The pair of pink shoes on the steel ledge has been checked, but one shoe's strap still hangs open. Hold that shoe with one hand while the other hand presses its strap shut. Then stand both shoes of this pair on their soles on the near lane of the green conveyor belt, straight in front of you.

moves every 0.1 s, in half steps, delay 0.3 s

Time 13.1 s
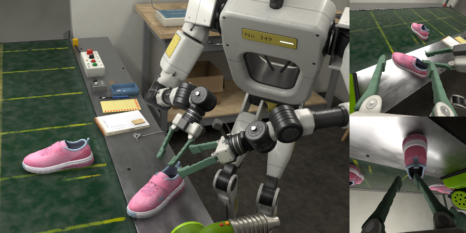C530 R504725564451574454577511437036e498712665 L519702534420555525530500596124e654650532

R485540493509500492500
R485554489511502491500
R483558488511502491500
R482554490511502491500
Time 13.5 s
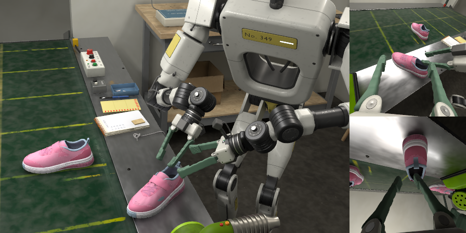C530 R502728564452576455577511437036e499713666 L519702534420555525530500595124e654650532

R485546493509502492464
R491528495506500496500
hold
hold
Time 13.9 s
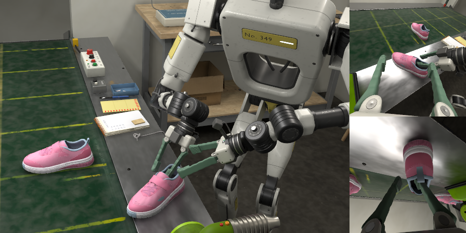C530 R499740562457582463577512437036e503715665 L519702534420555525530500596124e654650532

hold
hold
hold
hold
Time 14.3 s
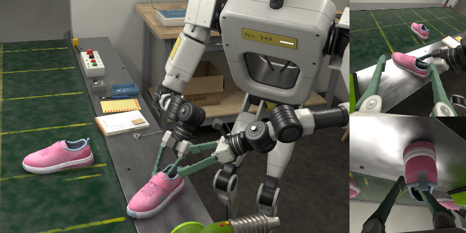C530 R498742561458583464577512437006e504715665 L519702534420555525530500595124e654650532

R500496500
R494478500
R484456503498502499500
R459436509498506499500
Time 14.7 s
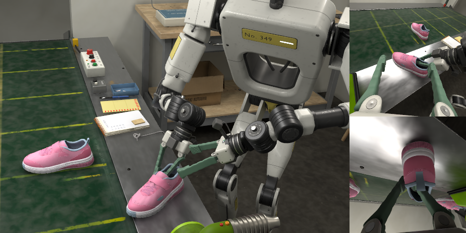C530 R498742561458583464577512437005e504715665 L519702534420555525530500595124e654650532

R434430516499512502500
R402448522499522502500
R382476525499528502500
R368494527499532502500
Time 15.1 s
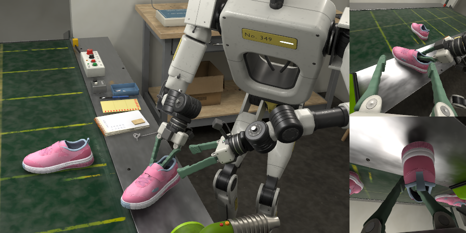C530 R490730563457584466574511434005e508716662 L519702534420555525530500595124e654650532

R366498529499534502500 L499500502
R368500529497534501500
R370500530497532501500
R370502530499532502500
